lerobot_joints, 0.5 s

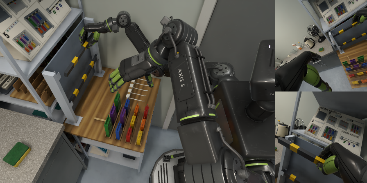R joints 60 30 9 75 41 -78 -1, 659 -414 439, 47 29 -83, 88 -13 46, 9, tips 16 34 124, 21 59 125, 4 57 125, -12 55 122, -27 56 109. L joints 135 5 -84 78 97 -98 74, 422 -67 583, 0 0 -100, -100 0 0, 96, tips 15 12 123, 21 -106 124, 4 -106 125, -13 -107 122, -28 -104 102. Torso joints 461. Base. Camera 418 304 1044, -2 -59 -80, -100 -2 4
{"right_j1.pos": 60.3, "right_j2.pos": 30.4, "right_j3.pos": 9.3, "right_j4.pos": 75.5, "right_j5.pos": 40.6, "right_j6.pos": -78.3, "right_j7.pos": -1.2, "right_grip.pos": 9, "right_thumb_x.pos": 16.0, "right_thumb_y.pos": 33.9, "right_thumb_z.pos": 124.0, "right_index_x.pos": 20.8, "right_index_y.pos": 58.8, "right_index_z.pos": 125.0, "right_middle_x.pos": 3.6, "right_middle_y.pos": 56.9, "right_middle_z.pos": 124.9, "right_ring_x.pos": -12.3, "right_ring_y.pos": 54.7, "right_ring_z.pos": 121.6, "right_little_x.pos": -27.4, "right_little_y.pos": 56.4, "right_little_z.pos": 109.0, "left_j1.pos": 135.2, "left_j2.pos": 4.6, "left_j3.pos": -84.0, "left_j4.pos": 78.0, "left_j5.pos": 96.6, "left_j6.pos": -98.2, "left_j7.pos": 74.4, "left_grip.pos": 100, "left_thumb_x.pos": 15.0, "left_thumb_y.pos": 12.0, "left_thumb_z.pos": 123.1, "left_index_x.pos": 21.1, "left_index_y.pos": -105.6, "left_index_z.pos": 124.2, "left_middle_x.pos": 4.0, "left_middle_y.pos": -106.2, "left_middle_z.pos": 125.3, "left_ring_x.pos": -12.5, "left_ring_y.pos": -106.9, "left_ring_z.pos": 121.5, "left_little_x.pos": -28.1, "left_little_y.pos": -104.4, "left_little_z.pos": 102.2, "t1.pos": 460.6, "forward.pos": 0.0, "left.pos": 0.0, "turn_left.pos": 0.0}

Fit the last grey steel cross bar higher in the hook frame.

{"right_j1.pos": 64.2, "right_j2.pos": 30.2, "right_j3.pos": 8.0, "right_j4.pos": 70.6, "right_j5.pos": 40.4, "right_j6.pos": -76.8, "right_j7.pos": -2.9, "right_grip.pos": 0, "right_thumb_x.pos": 14.9, "right_thumb_y.pos": 52.9, "right_thumb_z.pos": 118.0, "right_index_x.pos": 19.8, "right_index_y.pos": 47.8, "right_index_z.pos": 122.0, "right_middle_x.pos": 4.1, "right_middle_y.pos": 53.3, "right_middle_z.pos": 122.7, "right_ring_x.pos": -12.1, "right_ring_y.pos": 51.3, "right_ring_z.pos": 120.1, "right_little_x.pos": -27.2, "right_little_y.pos": 55.7, "right_little_z.pos": 108.8, "left_j1.pos": 135.2, "left_j2.pos": 4.6, "left_j3.pos": -83.9, "left_j4.pos": 78.1, "left_j5.pos": 96.6, "left_j6.pos": -98.2, "left_j7.pos": 74.4, "left_grip.pos": 100, "left_thumb_x.pos": 15.0, "left_thumb_y.pos": 12.0, "left_thumb_z.pos": 123.1, "left_index_x.pos": 21.1, "left_index_y.pos": -105.7, "left_index_z.pos": 124.2, "left_middle_x.pos": 4.0, "left_middle_y.pos": -106.2, "left_middle_z.pos": 125.3, "left_ring_x.pos": -12.5, "left_ring_y.pos": -106.9, "left_ring_z.pos": 121.5, "left_little_x.pos": -28.1, "left_little_y.pos": -104.4, "left_little_z.pos": 102.2, "t1.pos": 460.5, "forward.pos": -0.2, "left.pos": -0.1, "turn_left.pos": 0.0}
